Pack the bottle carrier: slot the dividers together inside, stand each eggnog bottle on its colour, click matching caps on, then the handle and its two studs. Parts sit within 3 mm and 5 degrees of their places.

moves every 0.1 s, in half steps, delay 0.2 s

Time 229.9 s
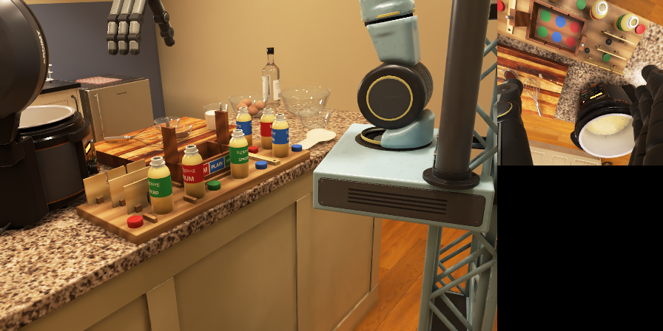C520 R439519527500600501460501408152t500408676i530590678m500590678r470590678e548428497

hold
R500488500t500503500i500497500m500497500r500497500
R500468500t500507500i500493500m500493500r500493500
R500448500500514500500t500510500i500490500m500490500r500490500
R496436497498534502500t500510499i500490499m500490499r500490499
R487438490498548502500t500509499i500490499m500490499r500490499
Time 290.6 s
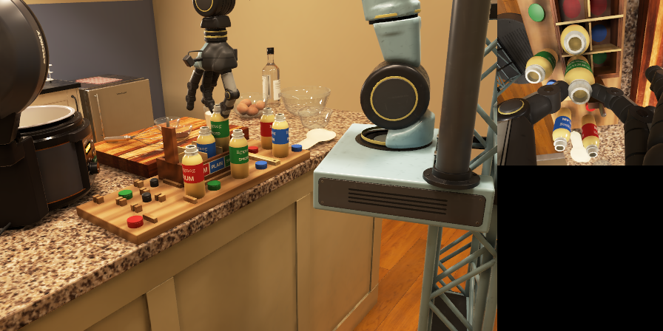C520 R477568547497600503434496575025t500474675i530594676m500523677r470607671e554426496

R502524500t500514496m500479492
Rt500505499m500492498
Rt500499500m500500501
Rm500501500
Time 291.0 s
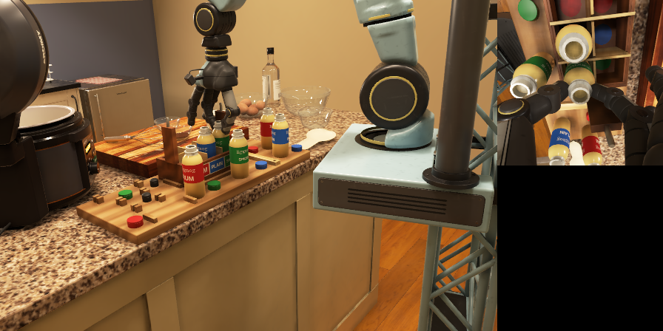C520 R477578547497600503434496575026t500474675i530594676m500523677r470607671e547428499

hold
Rt500500499m500500499
Rt500497499i500502499m500502499r500501499
Rt500493500i500511495m500506500r500506495
Rt500492500i500516491m500508500r500510493
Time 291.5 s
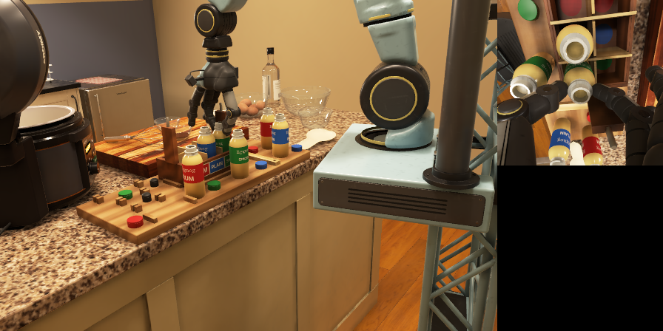C520 R477579547497600503434496575031t500472675i530594676m500526678r470607671e547428499

Rt500495501i500521488m500505501r500512491
Rt500498501i500519488r500511491
Ri500514490r500506495
Ri500507494
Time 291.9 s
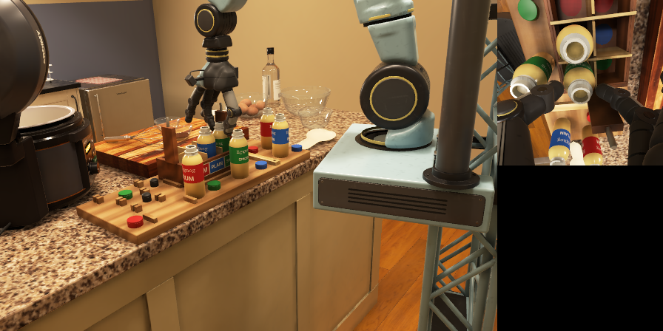C520 R477579547497600503434496575044t500465675i530614666m500533678r470618663e547428499

Rr500505496
Ri500503497r500504496
R500496500i500503497
R500474500i500504497r500503497
R500448500i500504496r500505496
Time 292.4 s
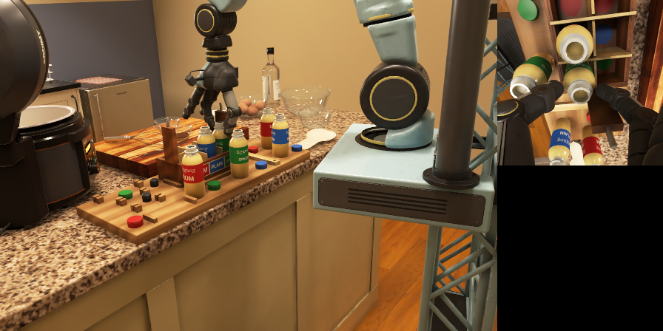C520 R477579547497600503434496575045t500465676i530622660m500533678r470622659e547428499

R503416505i500502498
R508400511500502500500i500501499r500503497
R525404534500504500500
R544424556
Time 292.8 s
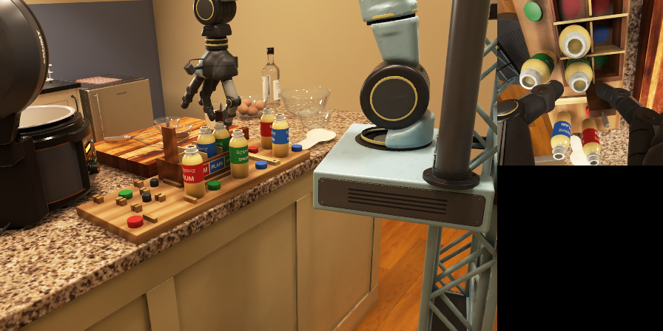C520 R477569547497600503434495575045t500465676i530625657m500533678r470624657e554426496

R559460576498504498500
R565492587500504498500
R568516592500506500500
R569528590
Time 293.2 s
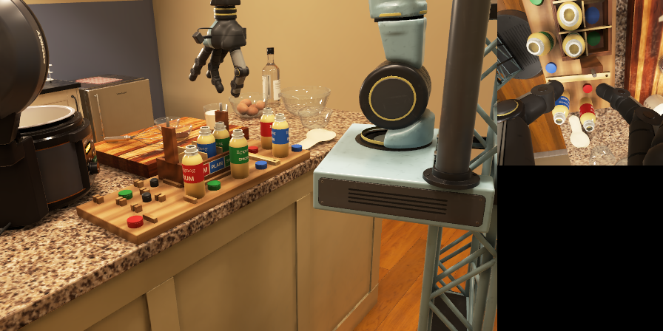C520 R485553557497600503436495577044t500465676i530625657m500533678r470625656e564425493

R571536588500504498500
R567538588502504498500
R567536588502504498500
R564536581502504500500
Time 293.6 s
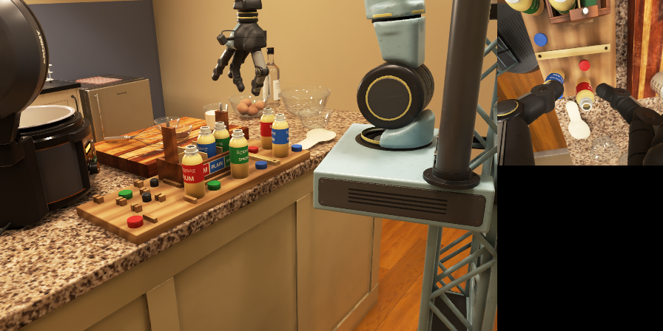C520 R499558575497600503439496579044t500465676i530625657m500533678r470625656e561425498

R544544556
R522546528502502498500
R507530507
R500512500
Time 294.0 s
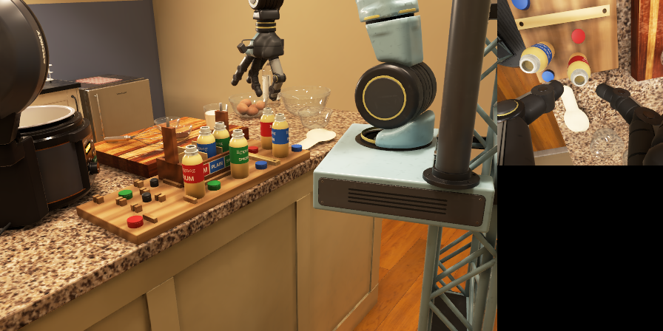C520 R511566591497600503441496580044t500465676i530625657m500533678r470625656e555427507

hold
hold
hold
hold
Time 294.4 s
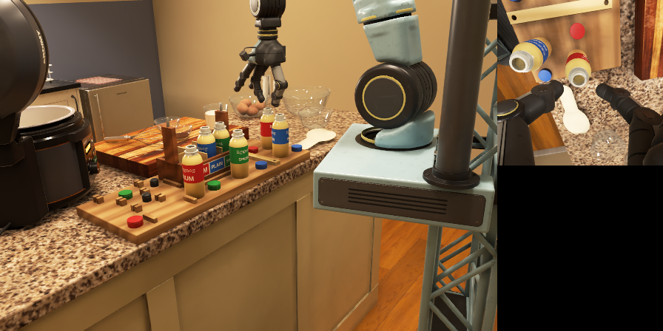C520 R512570592498600504441496580044t500465676i530625657m500533678r470625656e552428509

R498516500
R496536497
R498548498
R500546500
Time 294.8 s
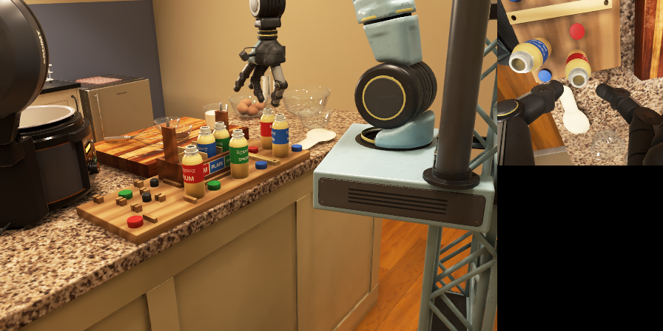C520 R512571592498600504441495580044t500465676i530625657m500533678r470625656e552429509

R502530500
hold
R500500500
hold
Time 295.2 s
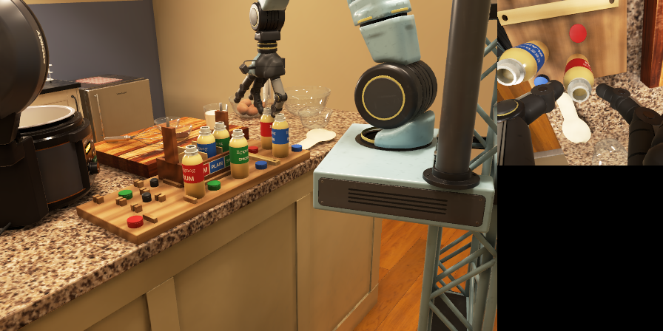C520 R511580592498600504441496580044t500465676i530625657m500533678r470625656e547431514

Rt500502500m500498500
Rt500505500m500495500
Rt500505500m500495500
R500502500t500505500m500495500
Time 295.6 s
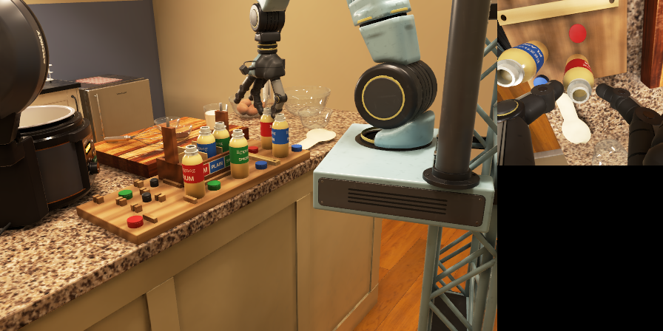C520 R511580592498600504441496580044t500465676i530625657m500532678r470625656e547431514

Rt500505500m500495500
Rt500505500m500495500
Rt500503499i500499501m500495498r500499501
Rt500512496i500495505m500481493r500494505
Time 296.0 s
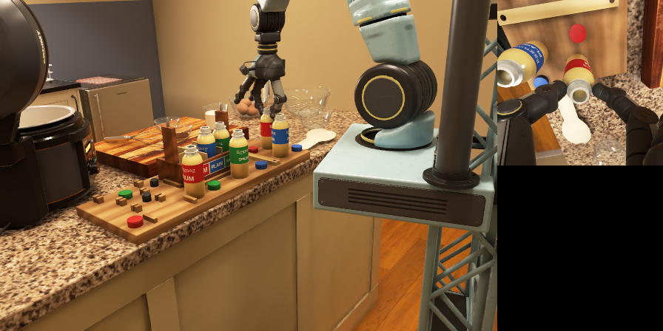C520 R511580592498600504441496580033t500471676i530625657m500526678r470625656e547431514

Rt500521491i500493506m500468485r500493506
R500498500t500522491i500493506m500467485r500493506
R500492500t500523492i500492506r500492506
R500472500t500522492i500492506m500468486r500492506
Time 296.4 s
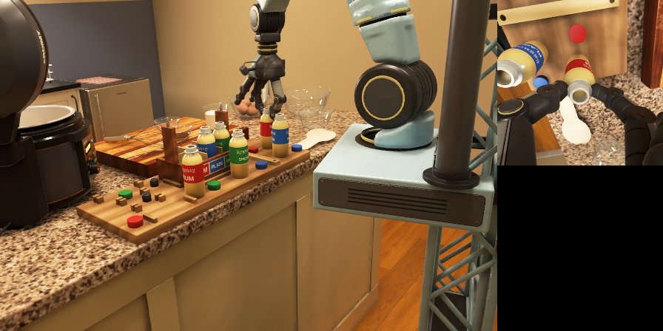C520 R511581592498600504441496580027t500473675i530621660m500523677r470621660e547431514

R500446500i500492506r500492506
R500414500t500521492i500492505r500492505
R500392498i500492505m500469487r500492505
R498382500t500520492m500470487r500492505
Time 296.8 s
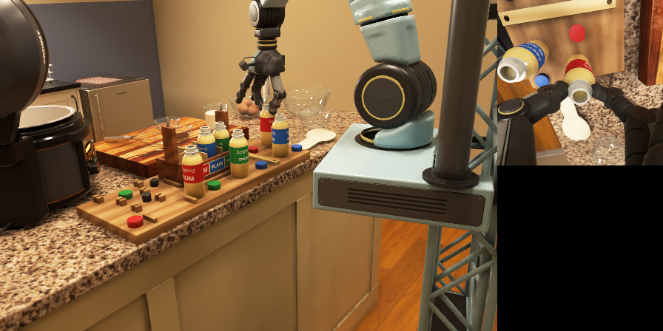C520 R511575592498600504441495581026t500474675i530612667m500523677r470612667e550429511

R498380498t500520493i500493504r500492505
R491384491498500500500r500494503
R481388479
R464404458
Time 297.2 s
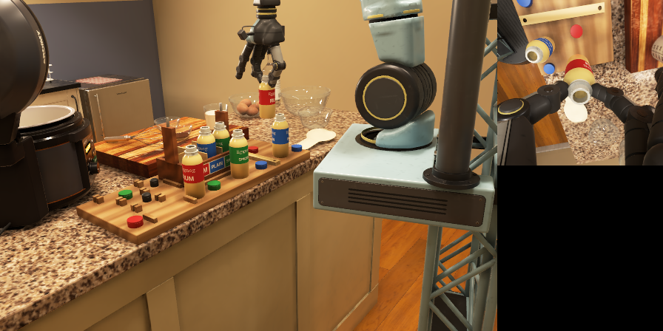C520 R511552592497600504441495580026t500474675i530604672m500523677r470602673e561426501

R449424437t500519493i500498501m500471488r500497501
R436448421
R429468414m500472488r500496501
R427488409i500498500r500498501
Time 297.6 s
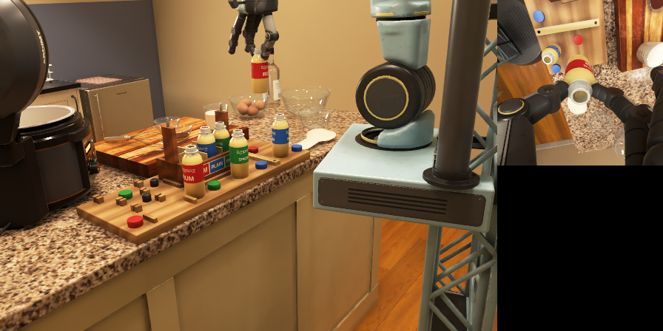C520 R505533584497600504441495581026t500474675i530600674m500523677r470598675e571424493

R426498407
R426504407i500498501
R426504409i500497501
R427504409
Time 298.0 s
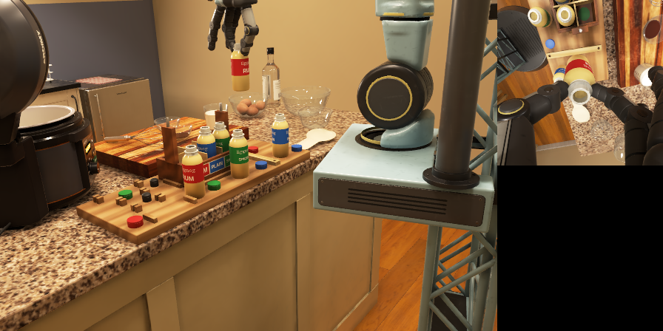C520 R491529565498600504441495581026t500474675i530597675m500523677r470595676e574424489

R428504407
R428512407
R429524412
R434544418
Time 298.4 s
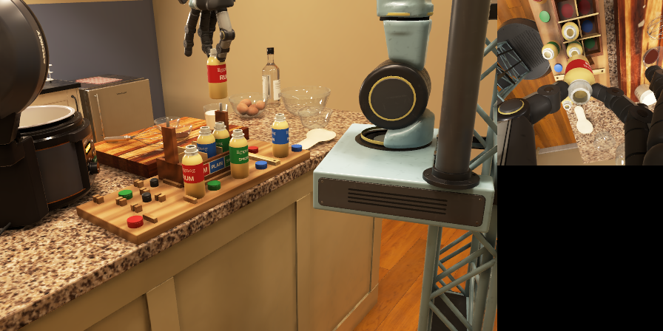C520 R476530547498600504441495581026t500474675i530594676m500523677r470595676e571424488

R443564428
R458586447
R473598467
R490590486
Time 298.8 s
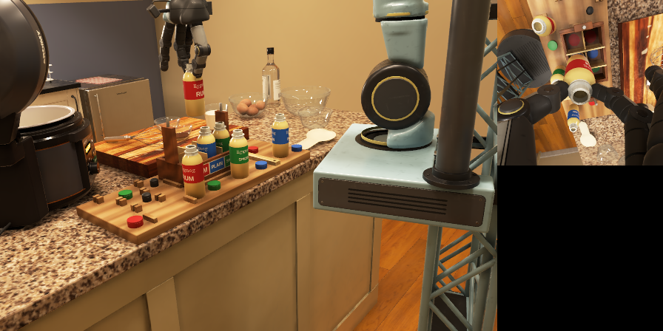C520 R462538530498600504441495581026t500474675i530594676m500523677r470595676e563424490

R499570496
R502538500
hold
hold
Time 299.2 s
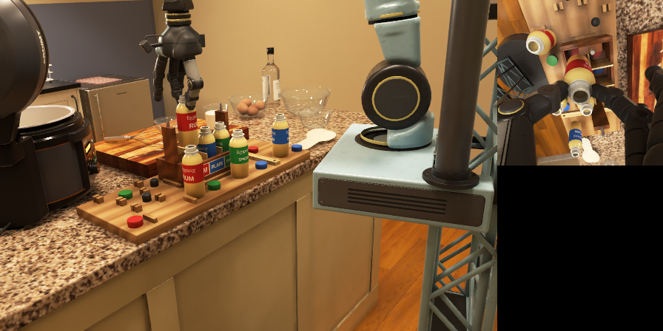C520 R458556525498600504441496581026t500474675i530594676m500523677r470595676e553426492

hold
R500504500
R500512498
R500520498
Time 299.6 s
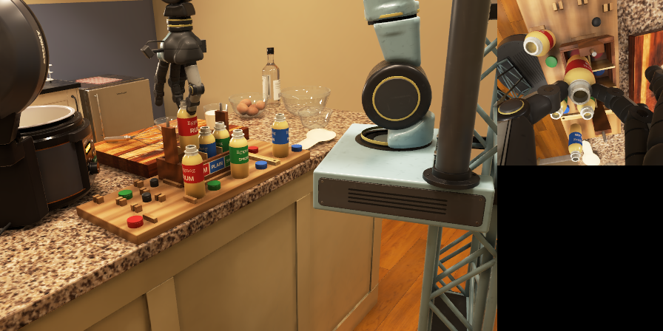C520 R459558525498600504441495581026t500474675i530594676m500523677r470595676e552426492

R500528498
R500546500
R500564500
R500570500
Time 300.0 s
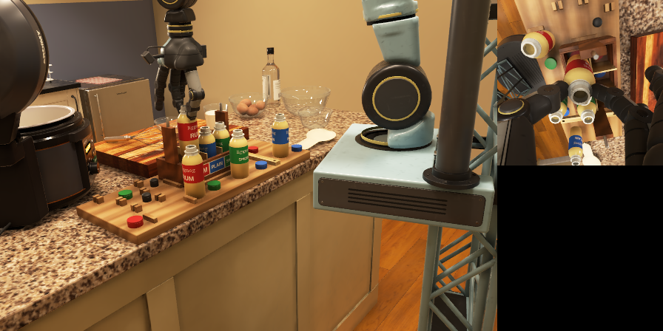C520 R458562525498600504441495581026t500474675i530594676m500523677r470595676e550427493

R500564500e457512505
R502544500
R502526500t500514495m500478492
Rt500505499m500492498
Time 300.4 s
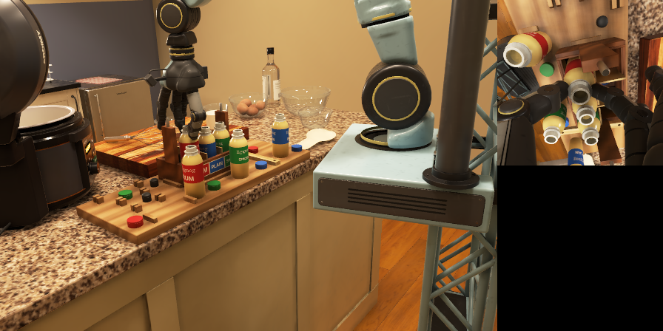C520 R458576525498600504441496580026t500474675i530594676m500523677r470595676e541429495

R502500500t500499500m500500501
Rm500501500
Rt500499500
Rt500499500m500500499
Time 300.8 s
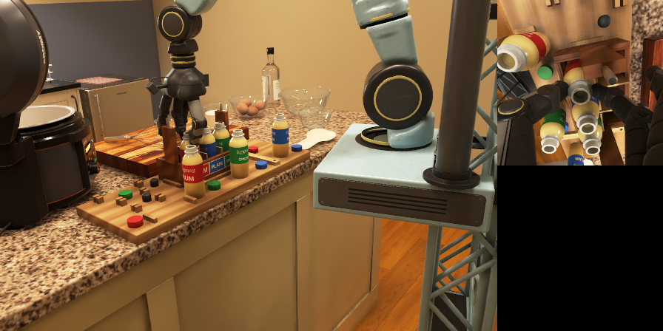C520 R458579525497600504441495581029t500473675i530594676m500525678r470595676e539430495

Rt500497500m500502500
Rt500493500i500510495m500506500r500510495
Rt500493500i500520489m500508500r500517491
Rt500496500i500520489m500505500r500520488
Ri500516490r500516489
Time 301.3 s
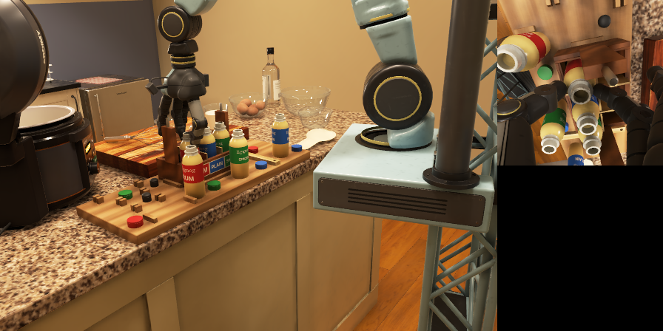C520 R458579525497600504441495580038t500468676i530599674m500529678r470599674e539430495

Ri500512491r500513490
Ri500509493r500510492
Ri500506495
Ri500503497
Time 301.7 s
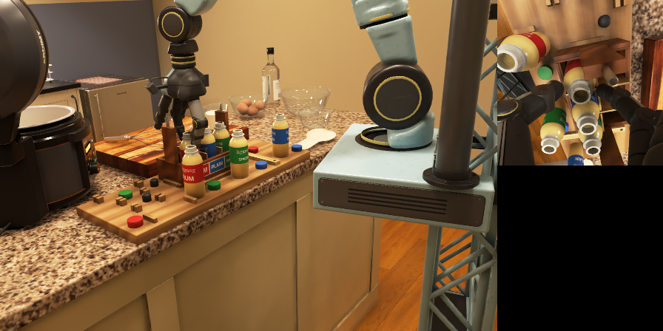C520 R458579525497600504441495580044t500465676i530619661m500533678r470620661e539430495

Ri500501499
Ri500503497r500501499
R500496500
R500476500500492500500
R500452498500484500500
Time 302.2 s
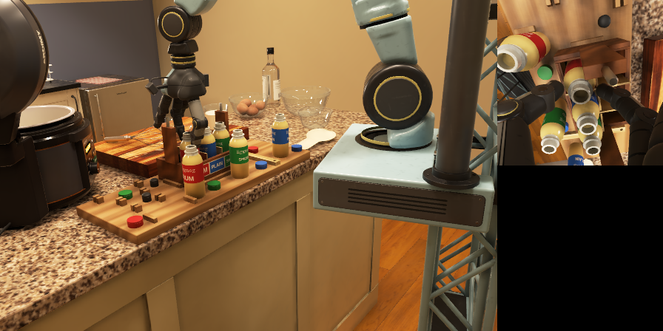C520 R458579525497600504441495580044t500465676i530622660m500533678r470624657e539430495

R504426490500468500500
R504416476500456500500
R509436447500448500500
R515468421500446500500
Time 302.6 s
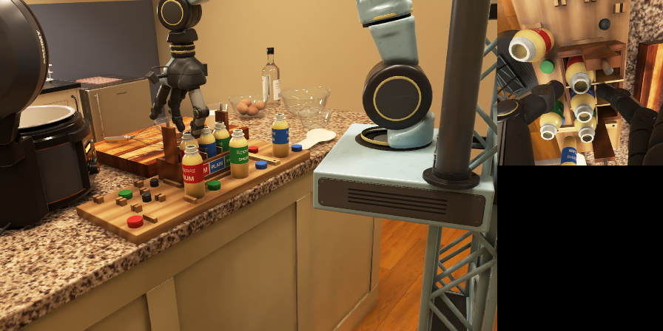C520 R459570524497600504432495573044t500465676i530622659m500533678r470625657e546428494

R517504406500446498500
R517526409498450498500
R512544441498468500500
R504546474498486500500
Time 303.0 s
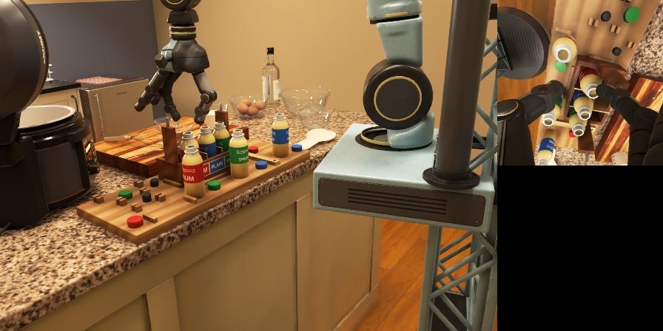C520 R461562510496600503410495542044t500465676i530622659m500533678r470625657e556425489

R501532494498496500500
hold
hold
hold
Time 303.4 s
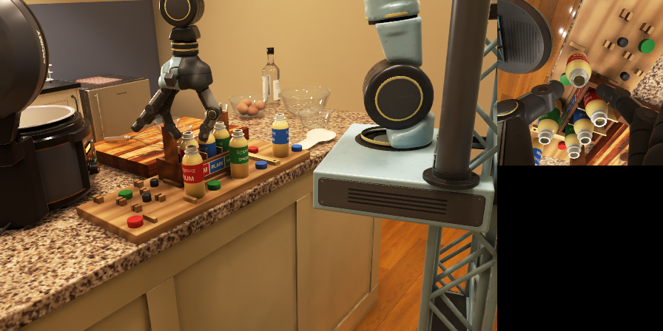C520 R463570502496600502404496528044t500465676i530622659m500533678r470625657e552426489

R500518502
R500536502
R502548502
R500546500
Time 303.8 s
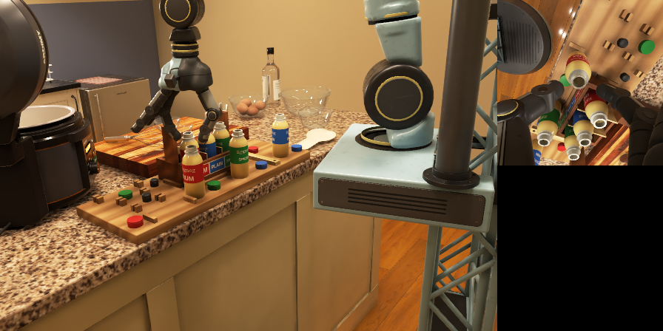C520 R463571502496600501404496528044t500465676i530622659m500533678r470625657e552426490

R500530500
R500512500
hold
hold
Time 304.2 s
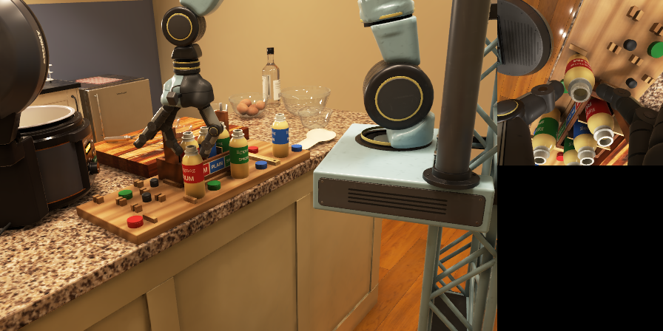C520 R463580502496600501404496528044t500465676i530622659m500533678r470625657e545428491

Rt500501500i500503497m500499500
Rt500505500m500495500
Rt500508500m500492500
Rt500504500i500503497m500496500
R500502500t500504500m500496500
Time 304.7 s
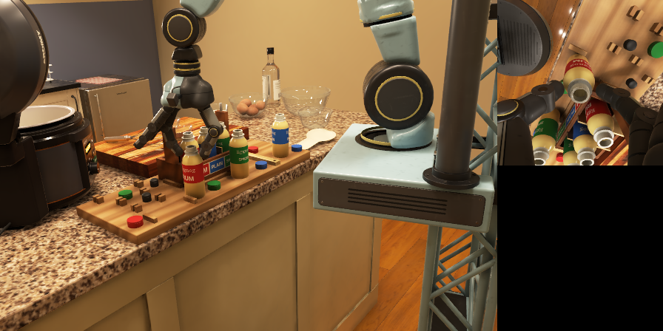C520 R463580502496600501404496528042t500466676i530622660m500531678r470625657e545428491

Rt500501500m500499500
R500500500t500512496i500502498m500482494r500496503
Rt500523491i500498501m500465484r500493506
Rt500531486i500495504m500455476r500493506
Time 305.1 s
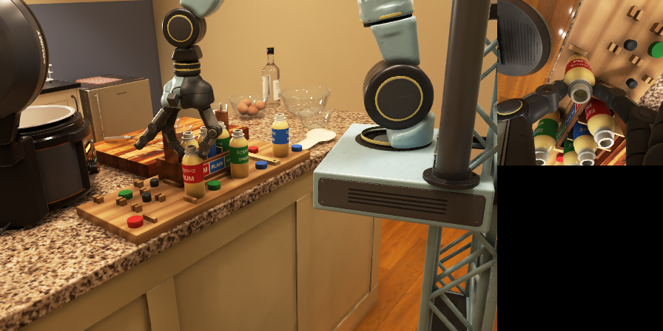C520 R463580502496600501404496528032t500471676i530621661m500526678r470625657e545428491

Rt500529487i500493505m500458478r500492506
R500494500t500528488i500495504m500460479r500492506
R500474500t500526489i500497502m500462481r500492506
R500448500t500525490m500463482r500492505
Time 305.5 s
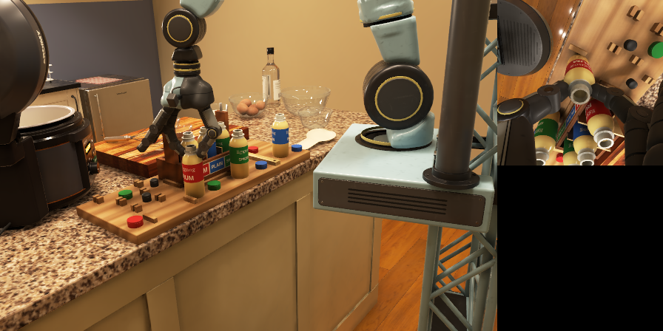C520 R463580502496600501404496528025t500474674i530612667m500522677r470617663e545428491

R500418500i500500499m500464483r500492505
R500396502t500524491i500501499r500492505
R497386506500494500500t500523491m500465484r500492505
R494386511500488500500m500465484r500493504
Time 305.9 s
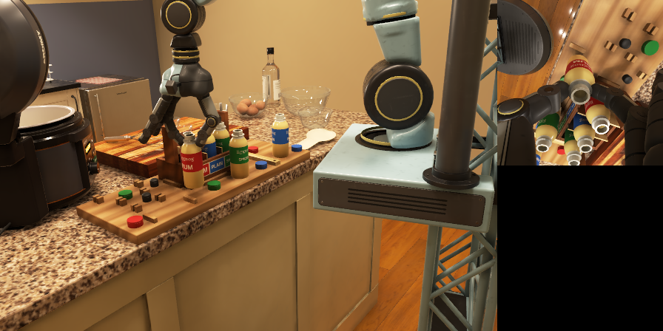C520 R463571502496600501404496528025t500474674i530606672m500522677r470607670e552426489

R485396530500484500500m500466484r500496502
R476406551500480498500t500522492m500467485
R467418570500478498500r500498500
R461426581500476500500
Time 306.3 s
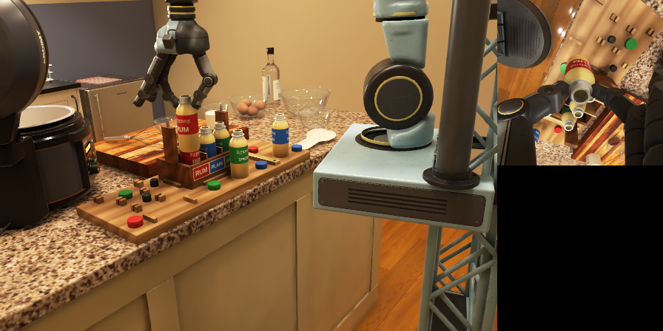C520 R461548505495600501402495521025t500474675i530603673m500523677r470599675e565424487

R460430583500476500500r500497501
R462436585500478500500
R462464583502478500500t500521492m500468486r500498501
R466500575502478500500m500469486
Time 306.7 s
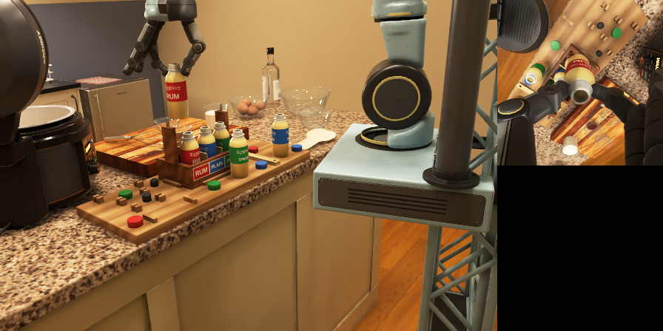C520 R454533520495600500400495505025t500474675i530603673m500523677r470597675e561425489

R476552547502484500500
R491590519
R502610500
R503608496
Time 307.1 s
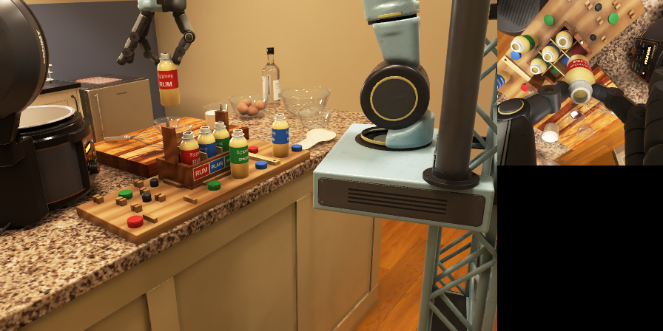C520 R447532534496600499401496490025t500474675i530603673m500523677r470595676e552426494

R500592498
R500568498
R502534498
hold
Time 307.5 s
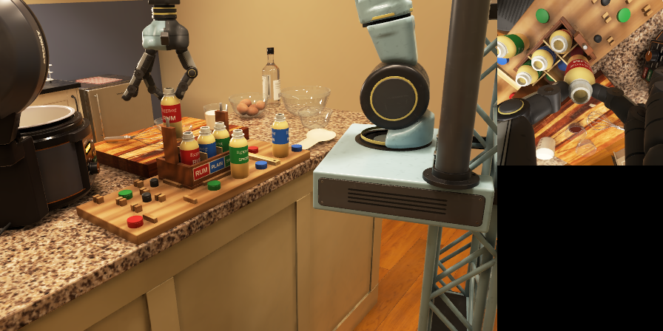C520 R447554535496600500401496489025t500474675i530603673m500523677r470595676e544429497

hold
R500498500
hold
R500504498
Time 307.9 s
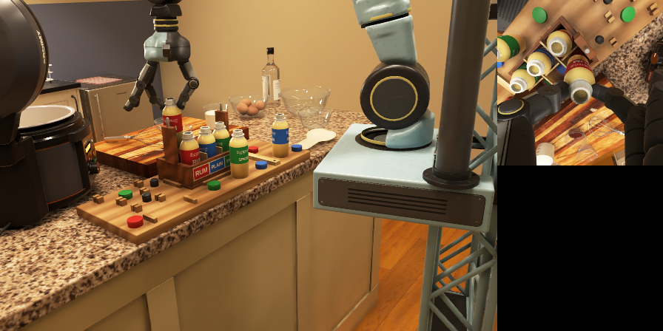C520 R447558534495600500401495490025t500474675i530603673m500523677r470595676e542429498

R503508494
R503518496
R500528498
R500548500
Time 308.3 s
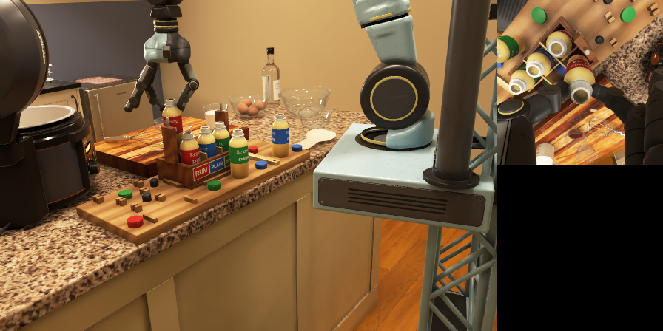C520 R447559534495600500401495490025t500474675i530603673m500523677r470595676e542429498

R500562500
R502570500
R502564500
R502544500
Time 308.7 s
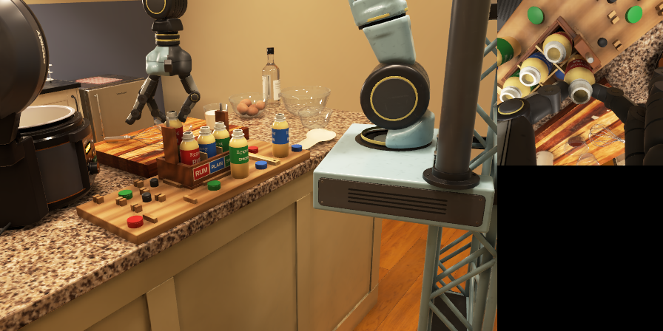C520 R447568534496600500401496490025t500474675i530603673m500523677r470595676e537431500

R500524500t500515495i500504498m500477491
Rt500505499i500501499m500492498
Rt500499500i500500499m500500501
Ri500499501m500500499
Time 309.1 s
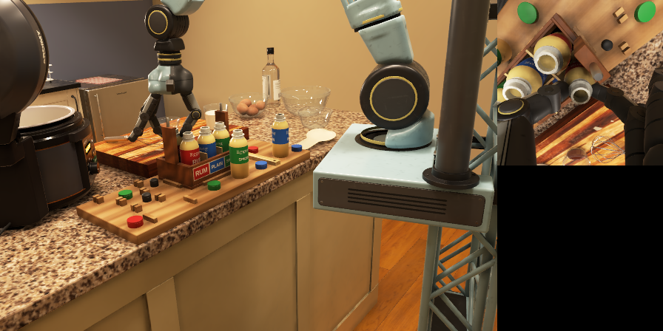C520 R447578534496600500401496489025t500474675i530603673m500523677r470595676e531433502

Ri500496503m500500499
Rt500499499i500498502m500500499
Rt500497500i500502499m500503500r500504498
Rt500493500i500510493m500506500r500512494
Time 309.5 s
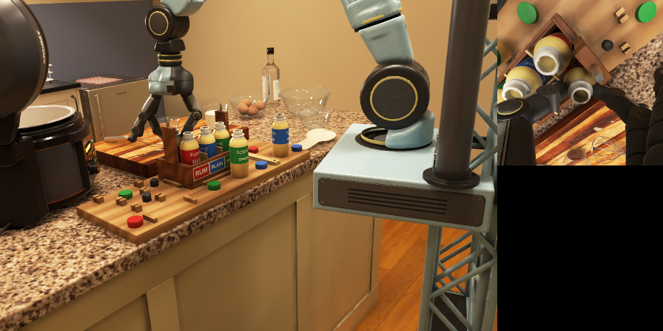C520 R448579534495600500401495489030t500472675i530604673m500526677r470595676e531433502

Rt500493501i500516489m500507501r500520489
Rt500495501i500512492r500520488
Rt500498501i500516488m500502501r500516489
Ri500510492r500510492
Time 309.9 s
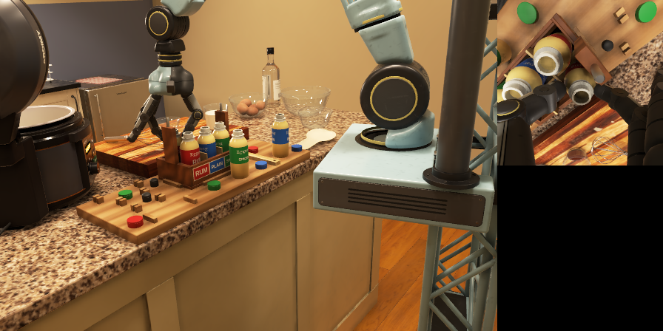C520 R448579534495600500401495489040t500467675i530608671m500531677r470606671e531433502

Ri500507494r500506494
Ri500504496
Rr500504496
R500494500i500503497r500505496
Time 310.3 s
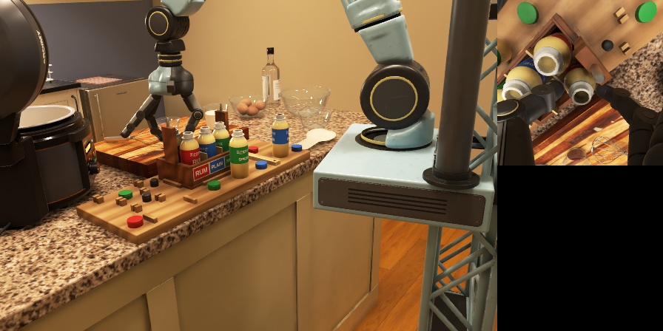C520 R448579534495600500401495489044t500465676i530623659m500533678r470622660e531433502

R502474500i500503497
R509450506
R534432518
R560428530i500503497
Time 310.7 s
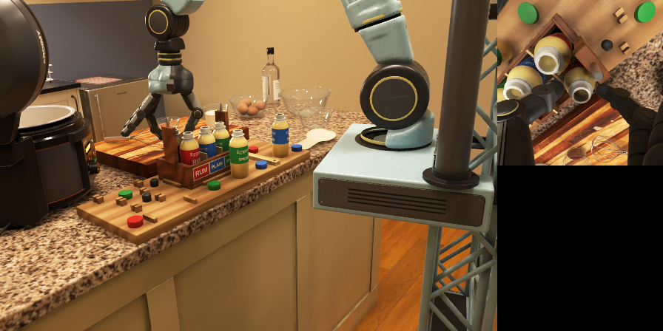C520 R448577534495600500401495489044t500465676i530621661m500533678r470623658e533433502

R582444542
R596464548i500503497
R601482553i500503497
R605492555i500503497
